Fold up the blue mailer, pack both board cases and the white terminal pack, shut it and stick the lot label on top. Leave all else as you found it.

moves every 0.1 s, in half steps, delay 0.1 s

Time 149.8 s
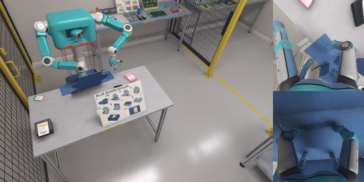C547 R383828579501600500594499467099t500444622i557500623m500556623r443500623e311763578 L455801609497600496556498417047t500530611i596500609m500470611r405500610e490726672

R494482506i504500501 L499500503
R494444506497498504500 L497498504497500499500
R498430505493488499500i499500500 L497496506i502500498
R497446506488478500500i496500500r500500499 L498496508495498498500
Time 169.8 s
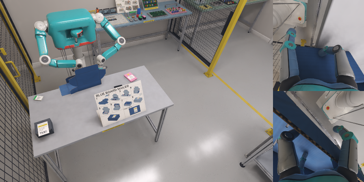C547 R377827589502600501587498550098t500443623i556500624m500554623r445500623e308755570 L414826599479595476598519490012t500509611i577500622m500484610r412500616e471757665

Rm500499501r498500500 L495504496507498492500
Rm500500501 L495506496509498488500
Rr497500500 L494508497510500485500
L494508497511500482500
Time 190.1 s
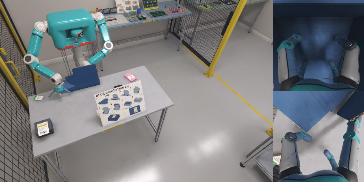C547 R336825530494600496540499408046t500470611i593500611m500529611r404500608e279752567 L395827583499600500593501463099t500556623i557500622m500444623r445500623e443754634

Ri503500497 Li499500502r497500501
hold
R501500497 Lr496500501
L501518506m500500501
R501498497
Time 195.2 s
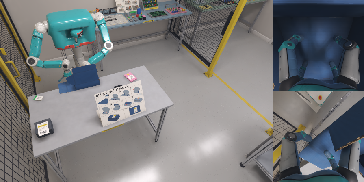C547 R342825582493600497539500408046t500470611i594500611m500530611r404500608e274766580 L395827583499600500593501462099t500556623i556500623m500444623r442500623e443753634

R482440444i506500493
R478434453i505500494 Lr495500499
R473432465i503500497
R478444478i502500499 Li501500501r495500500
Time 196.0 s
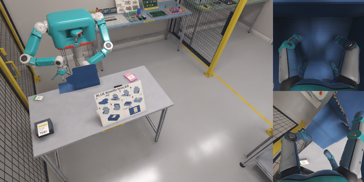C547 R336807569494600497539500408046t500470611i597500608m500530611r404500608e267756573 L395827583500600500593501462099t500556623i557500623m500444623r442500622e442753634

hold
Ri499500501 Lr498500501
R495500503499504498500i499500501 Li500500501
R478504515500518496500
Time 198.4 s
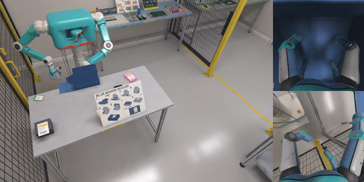C547 R304837597525594477433499426046t500470611i595500609m500530611r404500608e227759629 L395827583499600500593501462100t500556623i557500623m500443623r442500623e442753634

R528514452 Lr505500501
R526468460 Li496500501
R523434471501500502500
R525410479505496504500e499486453
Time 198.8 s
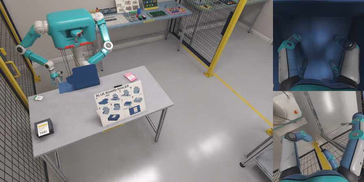C547 R308842589526594476433500426046t500470611i594500610m500530611r404500608e232763624 L395827582499600500593501462099t500556623i557500623m500444623r442500623e442753634

R533402477508492509500i502500499e509488431 Lr506500502
R542404465511482515500 Li496500501
R549412456513476518500i504500497
R552422454514472520500i504500496
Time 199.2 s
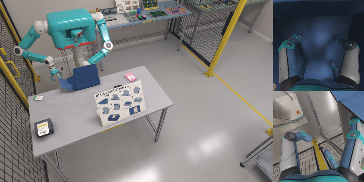C547 R314823584521596482438499421046t500470611i592500612m500530611r404500608e234761610 L395827582499600500593501463099t500556623i556500623m500444623r442500623e442753634

R557430454515472522500i505500496 Lm500500501r507500502
R562438456514472524500i506500495 Lr507500501
R570446461513476523500 Li496500502r508500501
R580458475509482516500e605484413
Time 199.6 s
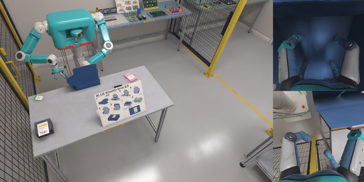C547 R326808575508600495456499410046t500470611i596500608m500530611r404500608e251762588 L395827582499600500593501463099t500556623i556500623m500444623r442500623e443753634

R586470493503490510500e597468420
R578482509503496510500e590466436
R566496520505500513500i501500499e587470451 Lm500499500r509500501
R558512522510500522500e597472459
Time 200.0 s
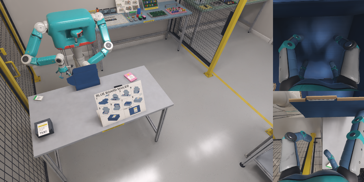C547 R342802573498600500464499407046t500470611i598500607m500530611r404500608e272757572 L395827582499600500593501463099t500556623i556500623m500445623r442500623e442753634

R551522517512502530500e600474469
R537524509512506530500i501500499e587476479 Lr509500501
R523522503513510527500e568478487
R509518495512516525500e551478489 Lr510500501
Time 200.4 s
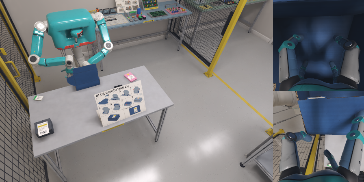C547 R352806577480598508462499407046t500470611i598500607m500530611r404500608e291751565 L395827582499600500593501463099t500556623i556500623m500444623r443500623e442753634

R502514487511518524500e542480493
R500516491507516517500i499500501e526488497 Lm500498500
R500520496499512503500i498500502e506498499
R504528500492510486500e480510502 Lr510500501
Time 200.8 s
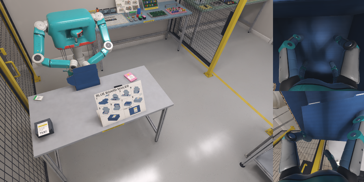C547 R353809576466592518452500412046t500470611i600500605m500530611r404500608e300747563 L395827582499600500593501463099t500556623i556500623m500444623r443500623e442753634

R507536501485510474500i497500503e464518506
R507542501482510471500e458524512 Li496500501r511500502
R509544500481508470500i497500503e456534520
R503550498479504471500t500500502e452538525
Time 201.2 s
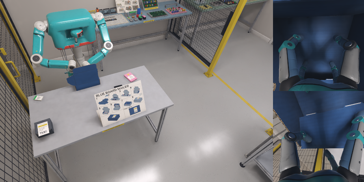C547 R356816576482598511446500416046t500470609i597500607m500530611r404500608e295749564 L395827582499600500593501463099t500556623i557500623m500444623r443500623e442753634

R502550499478500469500
R505546502478498469500t500501501 Lr511500501
R506540503482498471500
R504522503488498484500t500502501 Li495500501m500498499r511500501
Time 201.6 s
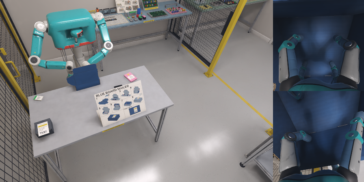C547 R358826576504600497444500417047t500469611i596500609m500530611r404500608e286756569 L395826582499600500593501463099t500556623i557500623m500444623r443500623e442753634

R500506500494498494500t500502500
hold
Lm500501500
R501500497t500499500m500495500
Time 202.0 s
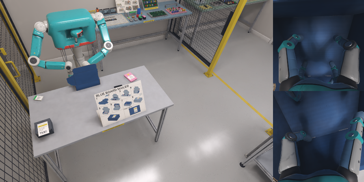C547 R359829576512599492445499416047t500470612i596500609m500530611r404500608e283759571 L395827582499600500593501463101t500556623i557500623m500442623r443500623e442753634

R502498492500496500500 Lr512500501
R504498486500494500500m500495500
Rm500495500 Li494500502
R500498496500498500500m500495500
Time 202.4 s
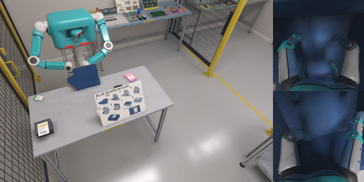C547 R359829575512599492447499415044t500468612i596500609m500526611r404500608e283758570 L395827582499600500593501463100t500556623i557500623m500443623r443500623e442753634

Rm500495500
Rm500495500
R499498498m500495500
Rm500495500
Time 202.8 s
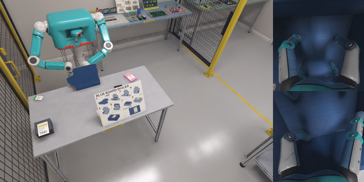C547 R359829574512599492448500415040t500467613i596500609m500520611r404500608e283758570 L395827582499600500593501463100t500556623i557500623m500443623r443500623e442753634

Rm500495500 Li493500502
Rm500497500
R498498501t500509496m500491494r501500502
R498498501t500518491i497500502m500481484r503500503 Lr512500502
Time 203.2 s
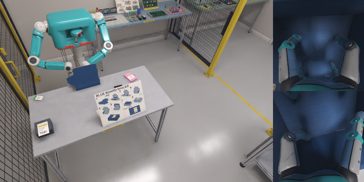C547 R359829574512599492448499415037t500467613i596500609m500517612r404500608e283758570 L395827582499600500593501463100t500556623i557500623m500443623r443500623e442753634

Rt500525485i495500505m500473473r505500504
Ri494500505m500472472r507500506
Ri495500504r507500505
Rt500516491i495500504m500472474r505500503 Li492500501
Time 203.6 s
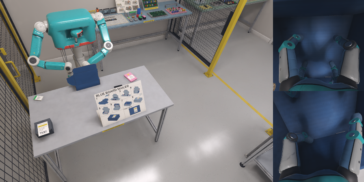C547 R358829574511599492447499415022t500477609i592500612m500513610r410500613e283758570 L395826582499600500593501463100t500556623i557500623m500443623r444500623e442753634

Rt500511496i495500504m500477482r504500502
R507494505501496497500i494500504m500477481r505500503 Li491500501
R509494504504496491500t500512494i496500503m500477479r506500503 Lr510500501
R509494504507496484500t500512492i498500501m500477476r506500503
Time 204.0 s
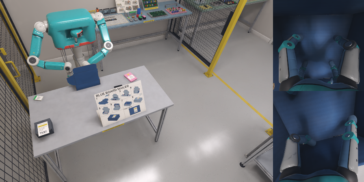C547 R358829574512599492447499415012t500482608i586500617m500507609r415500617e282757570 L395826582499600499593500463100t500556623i557500623m500443623r445500623e442753634

R509494504509496479500t500512491i498500501m500477475r506500503 Li490500501r509500501
R509492504511496478500i499500500m500477474r505500503
R509490504511498475500
R508488502511500475500i501500499m500476474e467494503 Li490500502r509500501
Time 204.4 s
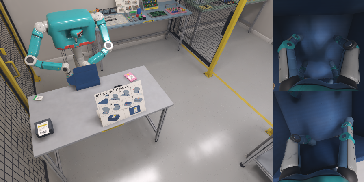C547 R358828574522597497448510415012t500483609i583500619m500508609r422500621e276757571 L395827582499600499593500463100t500556623i557500623m500443623r445500623e442753634

R507490501509500479500
Rt500509491m500473472 Li490500502r509500501
hold
R507492501503504489500r500500499
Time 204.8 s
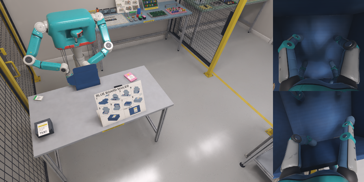C547 R358828574527596501450515415012t500485609i585500617m500511610r424500622e274756571 L395827582499600500593501463100t500556623i557500623m500443623r445500623e442754634

R507496501497504499500 Lr508500502
R507498501493502508500t500509492 Li489500502
R508500502491500517500
R508502502490500519500m500474470
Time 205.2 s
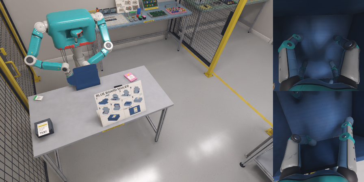C547 R358828574521598497448508415012t500483609i582500619m500509610r425500622e277757570 L395827582500600500593500463100t500556623i557500623m500443623r445500623e443753634

R508502502m500475471r500500501
R508502502498498501500
Lr508500501
hold
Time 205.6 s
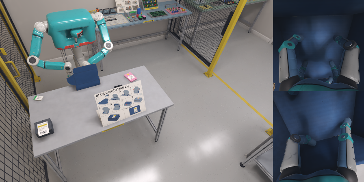C547 R358828574511599492447499415012t500483608i580500620m500508610r424500622e282757570 L395826582500600500593500463100t500556623i557500623m500443623r444500623e443753634

Rt500508495m500477475 Lr507500501
R508508502t500505497m500480480
R508512502t500502499m500483484r500500499
R509516504t500501500m500486487 Li489500501
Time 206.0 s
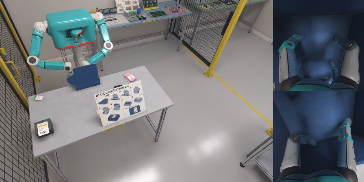C547 R358829574512599492447500415012t500482608i580500620m500508609r424500622e282757570 L395826582500600500593500463100t500556623i557500623m500443623r444500623e443753634

R509516504t500501500m500488491
R508514507t500504497m500492497
R508514507t500504497m500493499
R508516507t500503498m500494500
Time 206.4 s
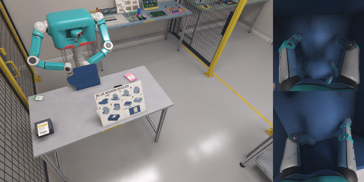C547 R358830573512599492447499415012t500480609i580500620m500506604r425500621e282758570 L395827582500600500593500463100t500556623i556500623m500443623r444500623e443753634

Rr500500501
Rt500502499
Lr506500501
Rr501500500
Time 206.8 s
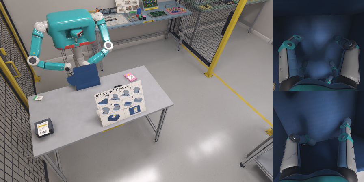C547 R358830573512599492448500415013t500481608i580500620m500507607r424500622e282758570 L395827583500600500593500463100t500556623i556500623m500443623r444500623e443753634

Rt500501499
Lr506500502
Li491500502
R506512506t500501500i505500497m500495499
R507506508t500501500i501500500m500499499
R505500509500502500500t500499500m500501500
R505494509t500497500m500502499
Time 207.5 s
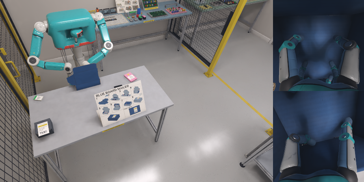C547 R358830573512599492448500415013t500482608i582500619m500508608r425500622e282758570 L395826582500600500593500463100t500556623i556500623m500443623r445500623e443753634

R504484507501502502500t500495500i499500501m500502499 Lr504500501
R503470505503500505500t500494500i501500499m500505499r498500499e509486488 Li491500501
R502452503505500509500t500489504i508500495m500517501r489500494e513476481
R500432500507498512500t500492503i509500494m500520501r486500492e519466476
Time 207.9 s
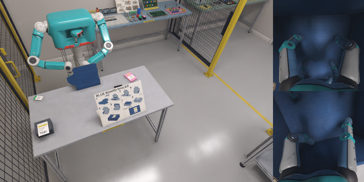C547 R359827575511599493447500415023t500477608i581500620m500514609r425500622e283757570 L395826582500600500593500463100t500556623i556500623m500443623r445500623e443753634

R498420497509496516500t500496502i514500490m500516502
R490420494510492517500m500507501r490500494
R478430489509486516500m500501501r493500495 Li492500501
R452454479505476509500i504500497m500499501r493500495 Lr504500501
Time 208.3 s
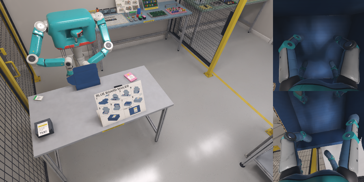C547 R358811575501600499450500413047t500470611i592500613m500531610r411500614e286749564 L395826583499600500593500463100t500556623i556500623m500443623r444500623e442753634

R429476471501466502500i503500497
R417488462499462498500 L501520506502500499500
R416490453501462497500r497500497
R417490443502462499500r498500498e419448502 Li492500502r503500502
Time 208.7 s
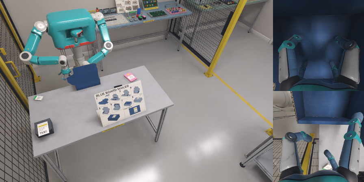C547 R347805570498600500467499406046t500471611i594500610m500530611r406500611e274741561 L395827582499600500593500463100t500556623i556500623m500443623r444500623e442753634

R423490436500462500500i502500498e430448505
R434490427499462498500r497500497e444450506 Li493500502
R450492420499462498500e464462504
R479492413500460500500i502500498 L501520506
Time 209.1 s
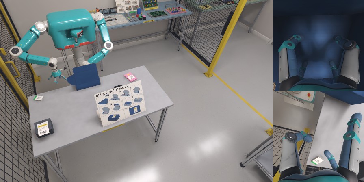C547 R328803556500600500498500400046t500471611i593500611m500530611r406500610e259730563 L395826583499600500593500463100t500556623i556500623m500443623r444500623e443753634

R505492410501460502500
R522490412501460502500
R535492423500464500500i502500498 Lr502500501
R552494450500472500500i504500496
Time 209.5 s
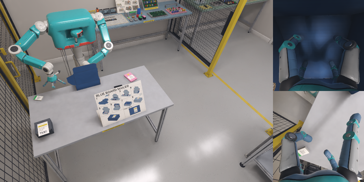C547 R327801537500600500527500404046t500471611i592500612m500530611r405500610e262727560 L395826582499600500593500463100t500556623i556500623m500443623r445500623e443753634

R563496485498480501500
R557498523 L501520506
R538500552500502500500 Li494500501
R510500568500512500500
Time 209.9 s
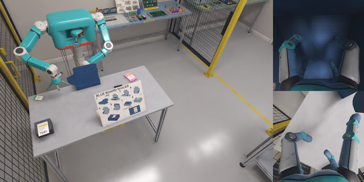C547 R339801533500600500541500409046t500471611i592500612m500530611r405500610e273729557 L395826582499600500593500463100t500556623i556500623m500443623r445500623e443753634

R494500575500520500500
R498500577500522500500i505500495e485506506 Lr501500501
R516502578502522499500e504510503 Li494500502
R540500567502524499500i507500493
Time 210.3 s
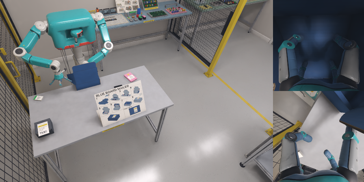C547 R340801548500600499529499404046t500471611i591500613m500530611r405500610e270730558 L395827582500600499593500463100t500556623i556500623m500443623r445500623e443753634

R558500550500528500500i508500493
R568500523500532500500i509500492
R569498500500530500500i509500491 Lr500500501
R556496478500518500500i510500490
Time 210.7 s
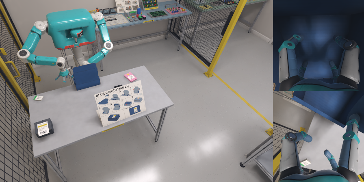C547 R349801558500600499508499400046t500471611i591500613m500530611r405500610e279735558 L395826582500600500593500463100t500556623i556500623m500443623r445500623e443753634

R527496478499508498500i509500491
R480492514i508500491
R440488548i508500491
R418484562500504500500i506500493
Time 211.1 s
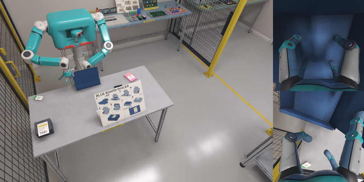C547 R355800557500600499499499400046t500471611i598500607m500530611r405500610e283736558 L395826582499600500593500463100t500556623i556500623m500443623r444500623e442753634

R414480560503508501500i504500495 Li495500501r499500500
R413476554503510501500i500500499e419474516
R417476540i498500502
R434482514500494500500
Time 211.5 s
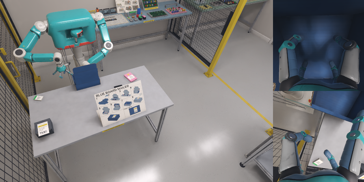C547 R337796570500600499495499400046t500471611i600500605m500530611r405500610e265733561 L395827583500600500593500463100t500556623i556500623m500443623r444500623e442753634

R457488490500482500500r498500498 Li496500502
R477492476501470502500i501500499
R487494468501464502500i501500499 Lm500501501
R492496465501462502500 Lr499500501
